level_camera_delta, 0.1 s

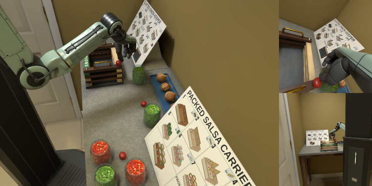R -66 571 881, 0 100 0, 45 0 89, 26, tips 24 38 148, 31 83 150, 8 83 149, -13 48 79. Base. Camera 711, 1 68 73, 100 -2 0

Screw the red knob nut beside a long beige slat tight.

R495502479500499500506t492494500i500500500m500500500r500500500 B500500499
